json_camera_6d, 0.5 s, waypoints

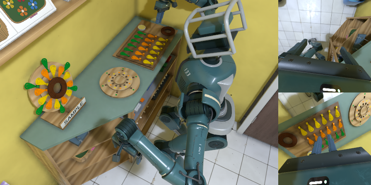R 121 -445 1412, -21 78 59, -57 40 -72, 20. L -50 255 954, -2 62 79, -80 -48 36, 110. Base. Camera 1840, 3 -63 -78
{"right": {"position": [0.121, -0.445, 1.412], "rotation": [0.794, 0.487, -0.364, -0.572, 0.397, -0.718], "gripper": 0.020}, "left": {"position": [-0.050, 0.255, 0.954], "rotation": [-0.601, 0.620, -0.505, -0.799, -0.484, 0.357], "gripper": 0.110}, "base": [0.000, 0.000, 0.000]}

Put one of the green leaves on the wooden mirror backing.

{"right": {"position": [0.067, -0.397, 1.471], "rotation": [0.771, 0.436, -0.464, -0.610, 0.299, -0.733], "gripper": 0.020}, "left": {"position": [-0.050, 0.255, 0.954], "rotation": [-0.601, 0.620, -0.505, -0.799, -0.483, 0.358], "gripper": 0.110}, "base": [0.000, 0.000, 0.000]}
